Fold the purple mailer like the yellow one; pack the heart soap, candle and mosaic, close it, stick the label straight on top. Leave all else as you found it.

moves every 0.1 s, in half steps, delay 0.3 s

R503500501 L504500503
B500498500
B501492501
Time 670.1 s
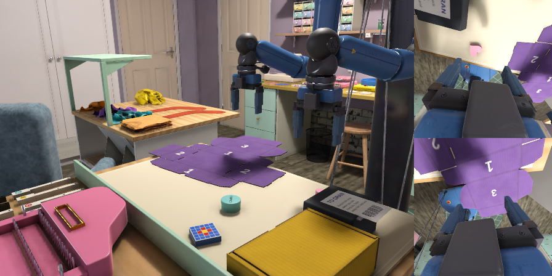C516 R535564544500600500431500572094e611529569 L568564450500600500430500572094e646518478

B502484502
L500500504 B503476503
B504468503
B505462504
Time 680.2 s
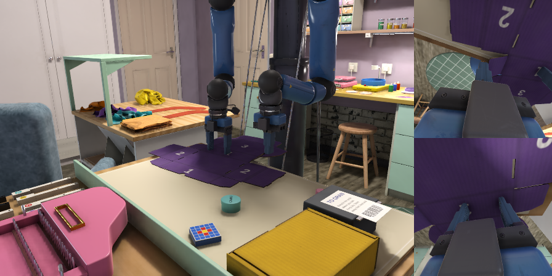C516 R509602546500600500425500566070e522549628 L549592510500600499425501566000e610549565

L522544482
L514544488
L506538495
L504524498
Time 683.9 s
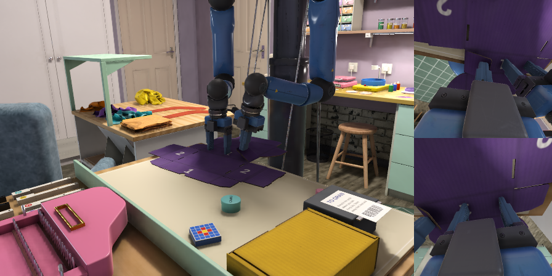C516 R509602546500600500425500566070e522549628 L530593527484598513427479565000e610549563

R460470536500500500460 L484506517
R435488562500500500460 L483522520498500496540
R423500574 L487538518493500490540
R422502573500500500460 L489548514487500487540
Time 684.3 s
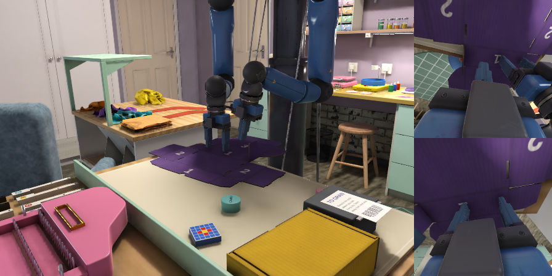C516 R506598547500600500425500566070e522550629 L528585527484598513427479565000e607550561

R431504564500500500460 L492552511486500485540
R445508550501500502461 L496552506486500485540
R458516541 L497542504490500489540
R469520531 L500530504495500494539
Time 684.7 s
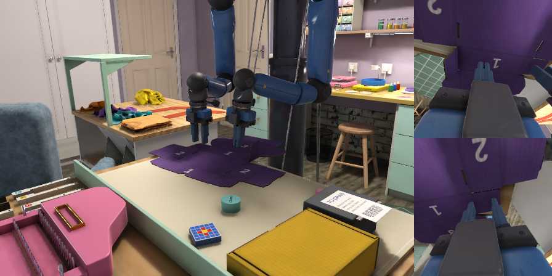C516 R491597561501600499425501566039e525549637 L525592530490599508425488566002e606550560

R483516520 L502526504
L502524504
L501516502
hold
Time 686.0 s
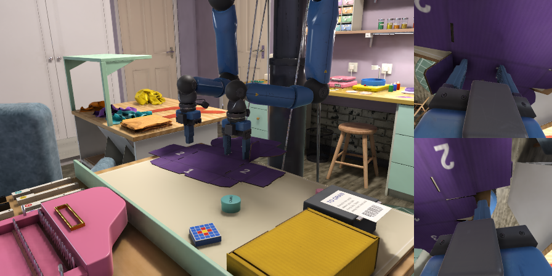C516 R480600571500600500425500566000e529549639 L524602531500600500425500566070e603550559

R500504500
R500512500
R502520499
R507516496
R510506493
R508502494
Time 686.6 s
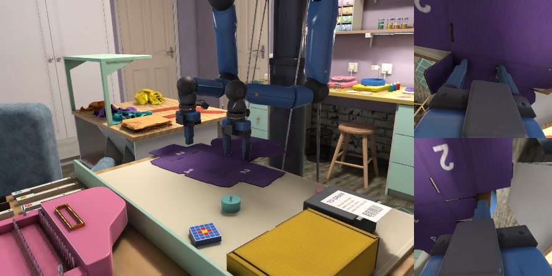C516 R480602570500600500425500566000e529549639 L524602531500600500425500566070e603550559

R504500498
R504490498
R505478497
R508472494
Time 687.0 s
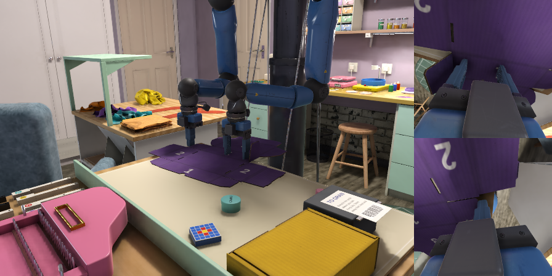C516 R482603569500600500425500566000e528549639 L524602531500600500425500566070e603550559

R510472493
R513472491
R516474487
R518478487
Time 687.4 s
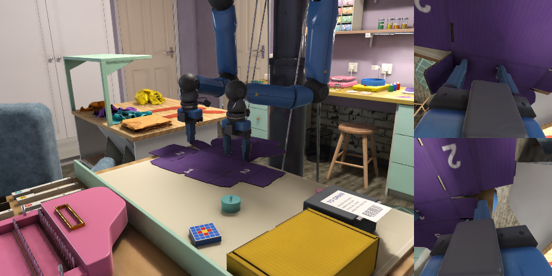C516 R482598569500600500425500566000e528549639 L524602531500600500425500566070e603550559

R516484487
R502500499
R487518513
R479534520
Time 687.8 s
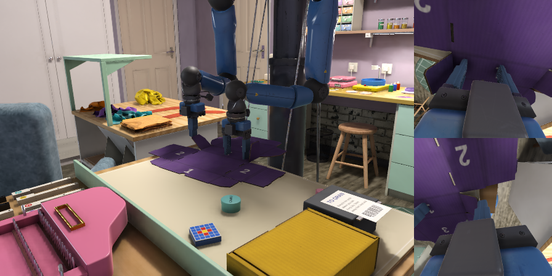C516 R485592567499600500425500566000e527549638 L524602531500600500425500566070e603549559

R479544520
R487544513
R495538507
R499524503
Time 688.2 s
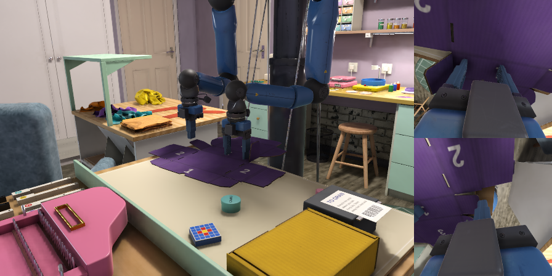C516 R482596569500600500425500566000e528549638 L524602531500600500425500566070e603550559

R500510500
hold
hold
R506494495
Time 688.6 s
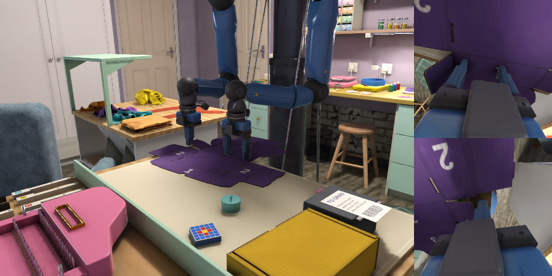C516 R481602570500600500425500566000e529549639 L524602531500600500425500566070e603550559

R514482488
R520470486
R521464483
R529466477498500496500
R535472471496500496500
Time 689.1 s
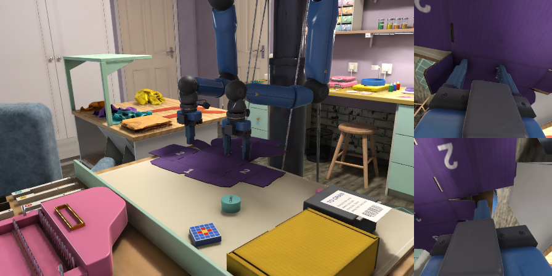C516 R482600569500600500425500566000e528549639 L524602531500600500425500566070e603550559

R541482466495500494500
R546492461494500492500
R545500460493500490500
R545512460490500489500
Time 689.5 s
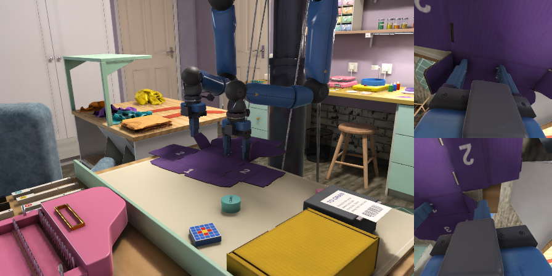C516 R487592564501600498425502566000e526549637 L524602531500600500425500566070e603549559

R542528463490500489500
R538540470490500489500
R529546477490500489500
R520546486493500490500
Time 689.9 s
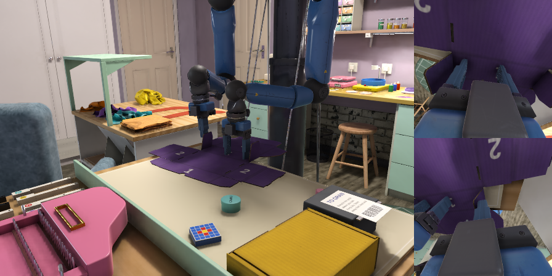C516 R497591556507599493426510566000e525549635 L524602531500600500425500566070e603550559

R512530492
R504508498
R497482504
R491460509
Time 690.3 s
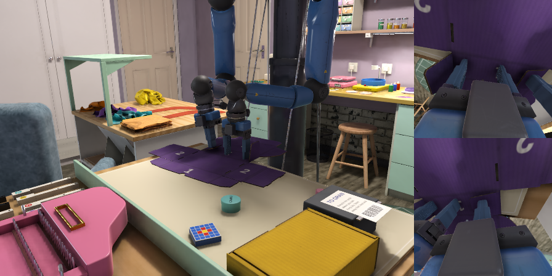C516 R503600550515598487427520565000e525549636 L524602531500600500425500566070e603550559

R481454516
R474458524
R468472530
R463484530 L502514504
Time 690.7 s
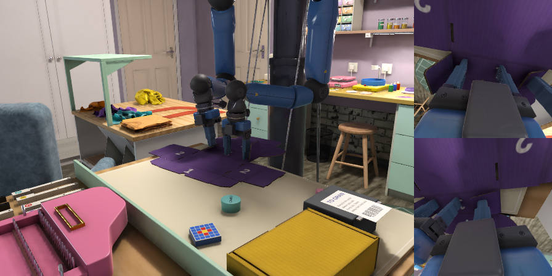C516 R503596551515598486427521565000e525549636 L524602531500600500425500566070e603550559

R462494522500504500500 L502502504494500505500
R461498511500508500500 L501488502487500511500
R462500492503518501500 L496476496481500516500
R462502474505530502500 L487472487479500520500
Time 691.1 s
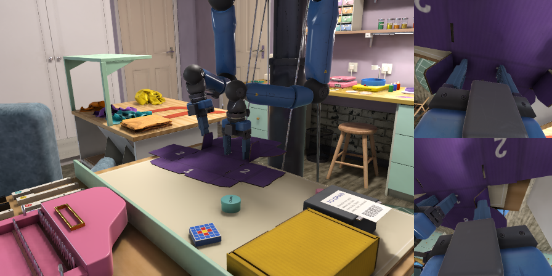C516 R497589556516598486427521565000e526549637 L524602531500600500425500566070e603550559

R461504463507534501500 L478484473478500522500
R458504461505534502500 L470496463475500522500
R460504460505536502500 L466502459475500522500
R463506458504536500500 L467502461477500521500
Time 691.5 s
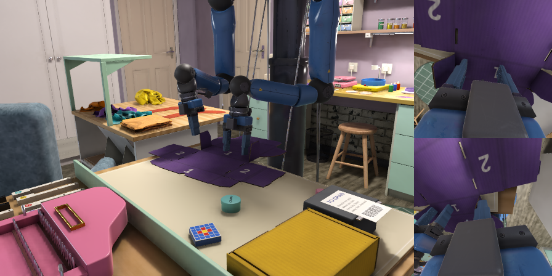C516 R487588555514598486437520575000e524550632 L522598529489599487425500566070e609549561

R466506454504536500500 L475502468479500517500
R470508453505536502500 L481502476484500513500
R474508453505534502500 L492502488
R476508452504534500500 L499502498497500504500
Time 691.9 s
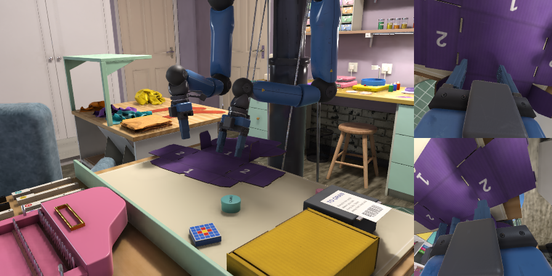C516 R477589545510599487460516590000e517549622 L515597520473592470425500566070e611549561

R473510451504536500500
R473510451505536502500 L502502504500500500500
R473508451504534503500
R476508452503534501500
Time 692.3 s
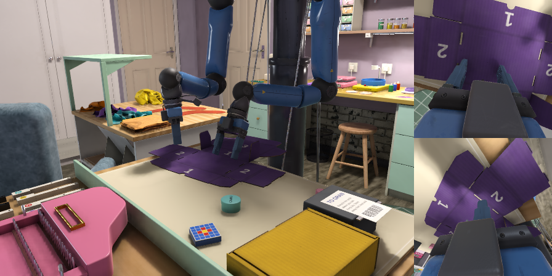C516 R471591534506599489486512598000e511547611 L512597517468587463425500566070e612549561

R480508452504536500500
R487508451505536502500
R498510447505534502500
R510510448504534500500 L499502503500500500524
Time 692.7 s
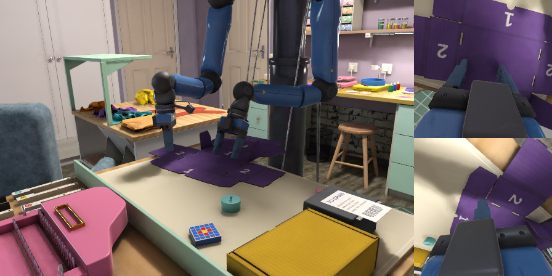C516 R464593523503600492513508599000e505543600 L512597517468587463425500566070e612549561

R517510449503536501500 L487506504
R520510450504536503500 L476510505
R519510453505534502500 L480514505
R518510455504530500500 L488518504
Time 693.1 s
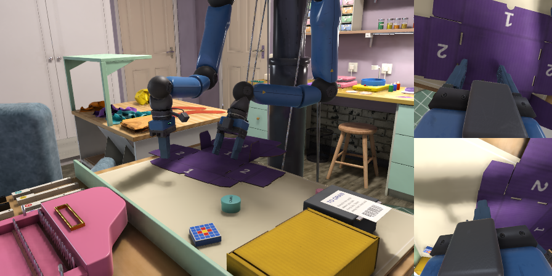C516 R463595511501600496539503592000e501536588 L512597517468587463425500566070e612549561

R514514466502522499500 L496520504
R508514480498514501500 L500518504
R504508494 L503516505
hold
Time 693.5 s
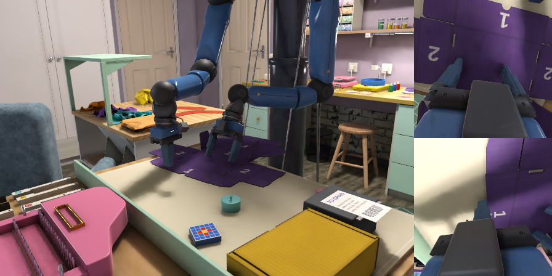C516 R467598499500600500561500579000e500528576 L508600517468587463425500566094e608549560

hold
hold
hold
hold
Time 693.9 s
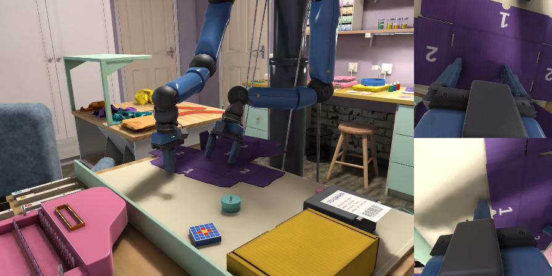C516 R468600496500600500566500575000e500525572 L508601517467587463425500566094e607549560

hold
R500490500
hold
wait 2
R502498499
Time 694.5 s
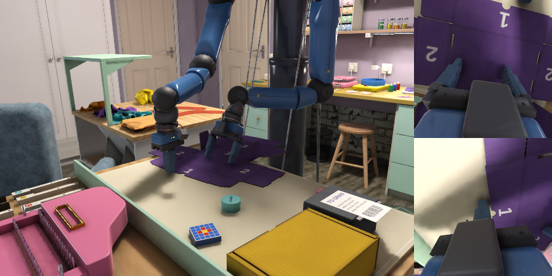C516 R468601497500600501566500575000e500525573 L508601517467587463425500566094e607549560

R504504503
R506504508
R510500511
R506494508
hold
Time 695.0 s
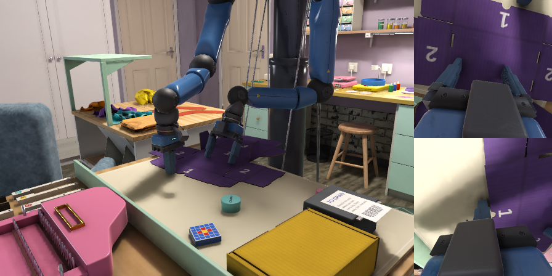C516 R468602497500600500566500575000e500525573 L508601517467587463425500566094e607549560

R505486506500500500500
R506474508
R509468509
R511468513
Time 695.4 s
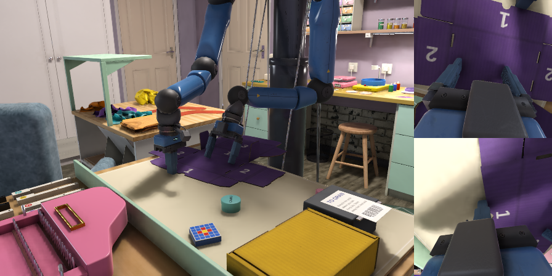C516 R469603498500600500566501575000e501528575 L508601517467587463425500566094e608549560

R513470513
R515472517
R513474518
R511480513
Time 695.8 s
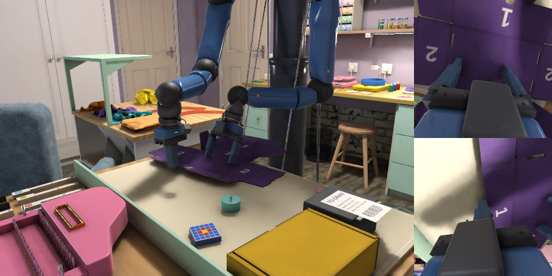C516 R469598499499600499566501575000e502530578 L508601517467587463425500566094e608549560

R499498498
R486516485
R479530479
R481538480
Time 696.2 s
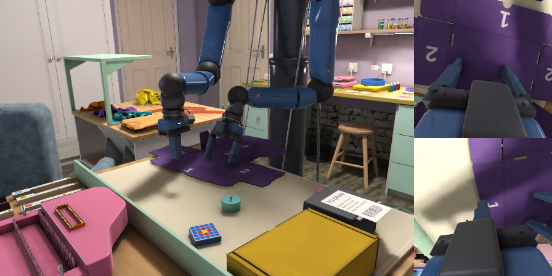C516 R473591502499600499566501575000e504533581 L508601517467587463425500566094e608549560

R487536488
R496528496498500501500
R500516500
hold
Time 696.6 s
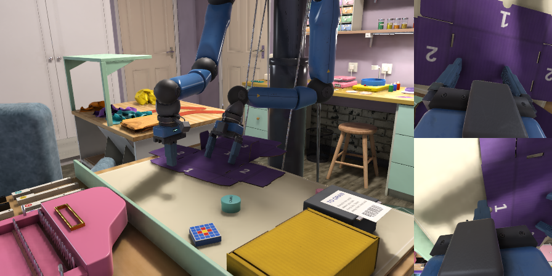C516 R469597498500600500566500575000e501527575 L508601517467587463425500566094e608549560

hold
hold
hold
hold
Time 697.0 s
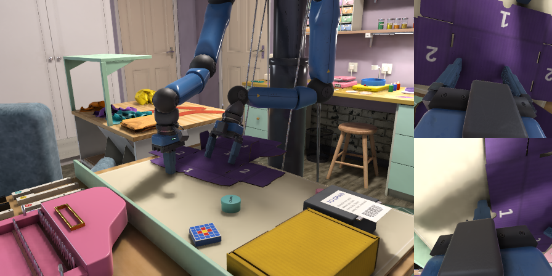C516 R468602497500600501566500575000e500525573 L508601517467587463425500566094e608549560

R498488496
R497488495
hold
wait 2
R502496504494500501500
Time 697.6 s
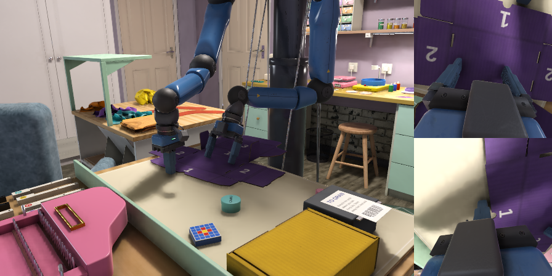C516 R468602497500600501566500575000e500525572 L508601517467587463425500566094e608549560

R504500509
R507500510
R508500512500500500500
R506500508
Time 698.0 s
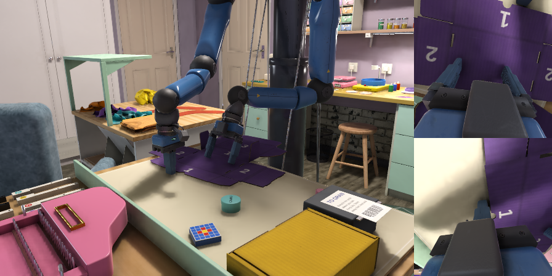C516 R468603498500600499566501575000e500526573 L508601517467587463425500566094e608549560

R505498506
R506488508
R506476508
R510472511
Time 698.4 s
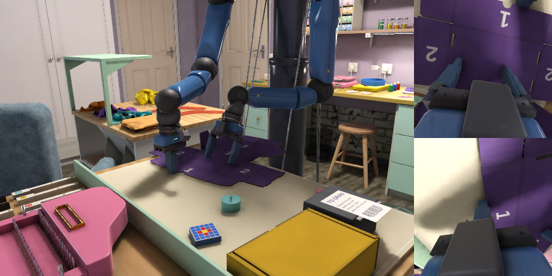C516 R469603499500600499566501575000e501528576 L508601517467587463425500566094e608549560

R511470513
R512472514
R514472515
R515474517
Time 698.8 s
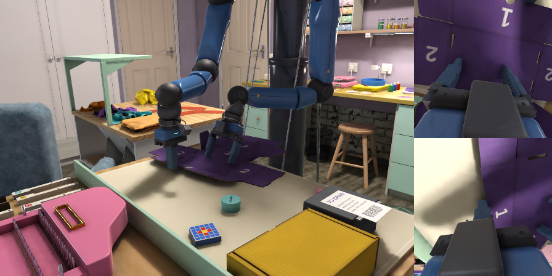C516 R470598500499600499567502575000e502530578 L508601517467587463425500566094e608549560

R514480515
R501496502
R489512487
R481526480
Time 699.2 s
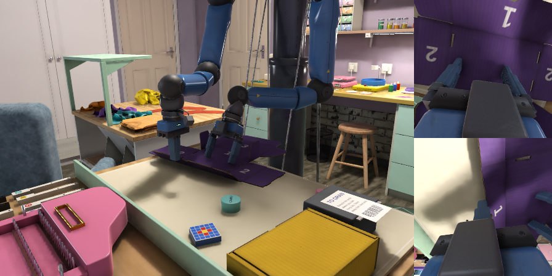C516 R472593502499600499566502575000e504533581 L508601517467587463425500566094e608549560

R481538480
R487538488
R496530496498500501500
R500514500
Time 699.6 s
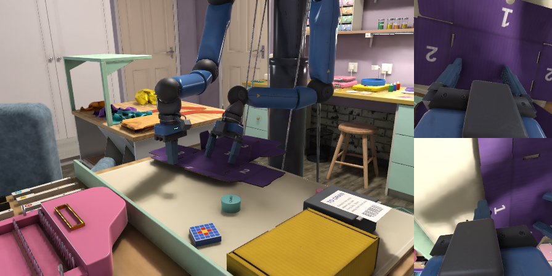C516 R469596499500600499566501575000e502530578 L508601517467587463425500566094e608549560

R502502504
hold
R501496502
hold
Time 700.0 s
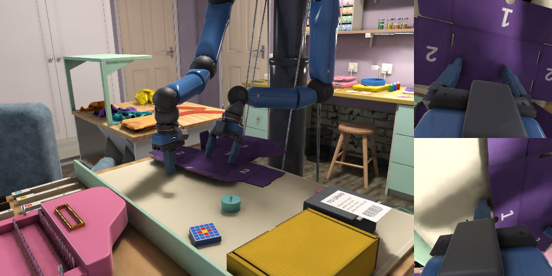C516 R468602497500600499566501575000e500526574 L508601517467587463425500566094e608549560

hold
R500494500
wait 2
R506490508
R513482516
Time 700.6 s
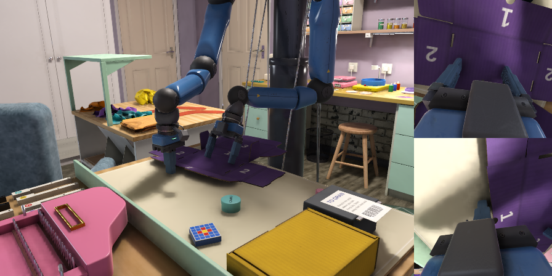C516 R468602498500600500566500575000e500526574 L508601517467587463425500566094e608549560

R515470517500500500500
R517462521
R522464527
R527470531
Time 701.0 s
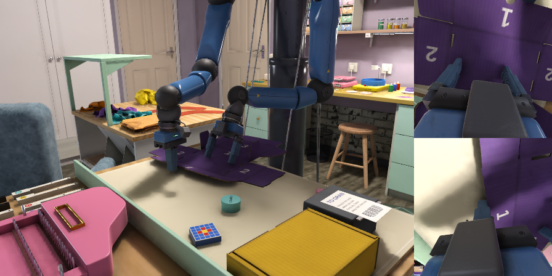C516 R469599500499600499566501575000e501529577 L508601517467587463425500566094e608549560

R532478538
R538486544
R543500550
R544514552
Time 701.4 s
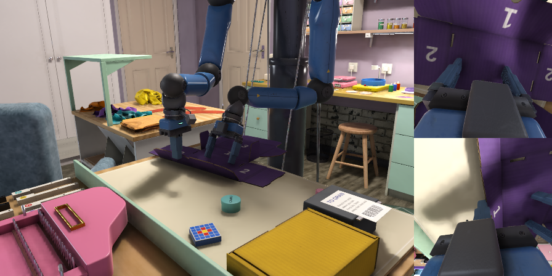C516 R474591504499600498567502575000e505534583 L508601517467587463425500566094e608549560

R541528546
R537538542
R529546535
R522548527
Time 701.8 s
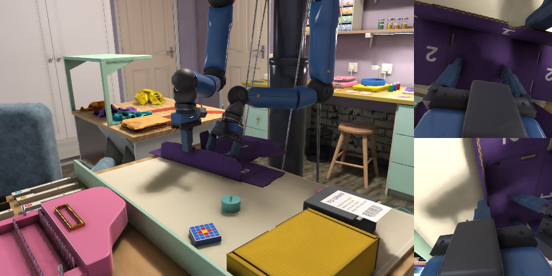C516 R482590514499600498567502575000e510540592 L508601517467587463425500566094e608549560

R513538518
hold
R506526508
R504526509
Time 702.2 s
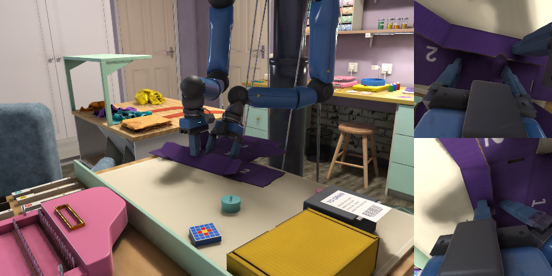C516 R487596520499600498567502575000e513544600 L508601517467587463425500566094e607549560

R504524507
R503522505
R503520505
R503520505
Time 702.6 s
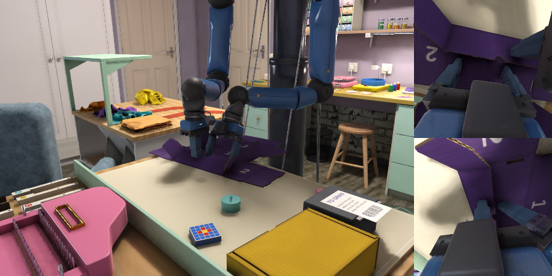C516 R488598520499600499566501575000e514544600 L508601517467587463425500566094e607549560

R503522505
R503522505
R503522505
hold
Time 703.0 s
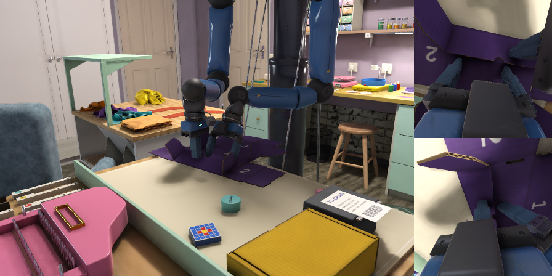C516 R488598520500600499566501575000e514544601 L508601517467587463425500566094e607549560

hold
hold
R496500497
R488480490
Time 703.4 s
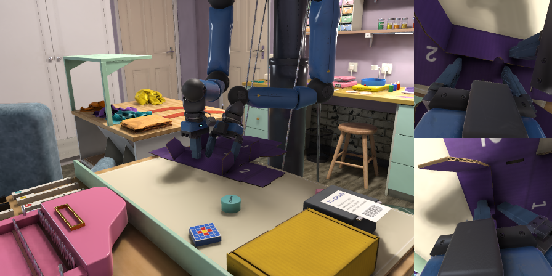C516 R488598520499600499566501575000e514544601 L508601517467587463425500566094e607549560

R476464479
R463460467
R445472463
R428490464
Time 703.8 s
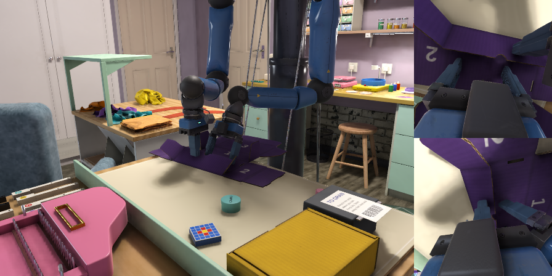C516 R487595519500600499566501575000e513544599 L508601517467587463425500566094e608550560

R417512486501500497500
R413528510
R420534527504500498500
R430534535504500498500
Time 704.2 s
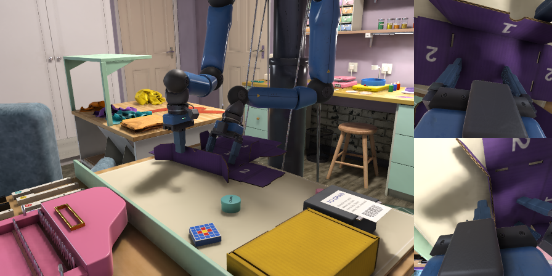C516 R473590511500600500566500575000e507538589 L508601517467587463425500566094e608549560

R443528542504500496500
R455526549506500495500
R475520557513500489500
R494514564517500485500
